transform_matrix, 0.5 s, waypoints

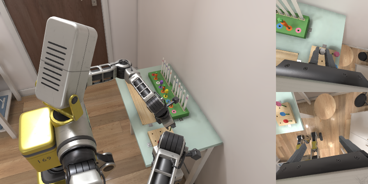R 298 -287 261, 0 0 -100, 0 -100 0, 110. L 494 -22 113, 50 -4 -87, -7 -100 0, 20. Base. Camera 114 -502 947, 26 64 -72, 93 -37 1
right matrix: 1.000 -0.001 0.000 0.298 -0.001 -1.000 0.001 -0.287 0.000 -0.001 -1.000 0.261; gripper: 0.110
left matrix: 0.864 -0.072 0.498 0.494 -0.062 -0.997 -0.035 -0.022 0.499 -0.001 -0.867 0.113; gripper: 0.020
base: 0.000 0.000 0.000

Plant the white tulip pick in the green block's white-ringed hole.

right matrix: 1.000 -0.001 0.001 0.298 -0.001 -1.000 0.000 -0.286 0.001 0.000 -1.000 0.261
left matrix: 0.868 -0.071 0.492 0.515 -0.054 -0.997 -0.049 0.169 0.494 0.016 -0.869 0.128; gripper: 0.000
